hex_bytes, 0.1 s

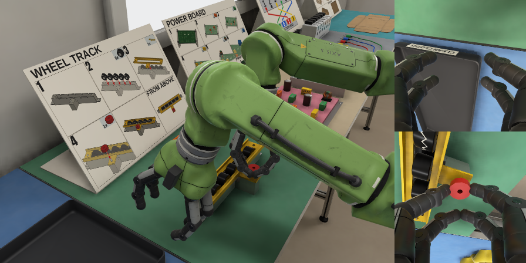R 117 457 587, -5 97 -26, 98 0 -21, 20, tips 18 -18 146, 18 18 146, -18 6 142, -18 -6 142. L -55 421 429, -34 93 14, 77 36 -52, 60, tips 18 38 147, 18 -38 147, -18 -38 147, -18 38 147. Base. Camera 528, 0 52 85, 100 0 0

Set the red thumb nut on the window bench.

80681E7648127FD84BF4A800800800800800800800800800800800800800800800800800800869800800800800800800800800800800800800800800800
